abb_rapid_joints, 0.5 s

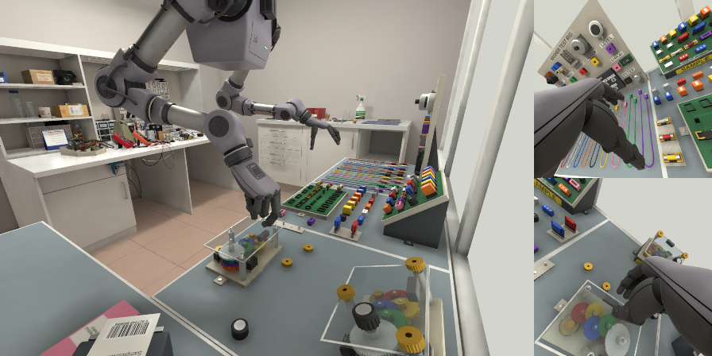R joints -56 2 132 -11 -48 26, 153 -299 125, -11 5 -99, 94 -31 -12, 20, tips 15 29 124, 22 64 125, 5 64 125, -11 40 66, -27 38 59. L joints -46 20 133 -4 -36 23, 293 319 190, 24 0 -97, -97 0 -24, 96, tips 15 12 123, 26 -105 124, 5 -106 125, -16 -106 122, -40 -102 103. Torso joints 575. Base. Camera 286 -791 391, -22 92 -31, 97 23 -1
T_ROB_R: MoveAbsJ [-56.3,2.1,132.4,-11.2,-47.8,26.2], vmax, fine, tool0;
T_ROB_R: g_MoveTo 19.8;
T_ROB_R: Set_thumb [15.0,29.4,124.2];
T_ROB_R: Set_index [22.0,64.2,125.3];
T_ROB_R: Set_middle [5.0,64.1,125.3];
T_ROB_R: Set_ring [-11.3,39.8,65.7];
T_ROB_R: Set_little [-27.1,37.8,59.1];
T_ROB_L: MoveAbsJ [-46.2,20.4,132.6,-4.1,-35.9,23.3], vmax, fine, tool0;
T_ROB_L: g_MoveTo 96.0;
T_ROB_L: Set_thumb [15.0,12.0,123.1];
T_ROB_L: Set_index [25.9,-105.4,124.4];
T_ROB_L: Set_middle [5.0,-106.2,125.3];
T_ROB_L: Set_ring [-16.1,-106.3,121.7];
T_ROB_L: Set_little [-39.7,-102.0,103.2];
Set_torso [575.0];
Set_base [0.0,0.0,0.0];

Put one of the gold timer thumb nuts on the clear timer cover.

T_ROB_R: MoveAbsJ [-56.5,2.3,132.4,-11.2,-47.7,26.4], vmax, fine, tool0;
T_ROB_R: Set_thumb [15.1,28.8,124.3];
T_ROB_R: Set_index [21.5,64.6,125.3];
T_ROB_R: Set_middle [5.0,64.6,125.3];
T_ROB_R: Set_ring [-11.5,40.6,65.0];
T_ROB_R: Set_little [-27.4,37.7,59.2];
T_ROB_L: MoveAbsJ [-46.3,20.2,132.6,-4.1,-35.9,23.1], vmax, fine, tool0;
Set_base [-101.1,34.2,0.1];
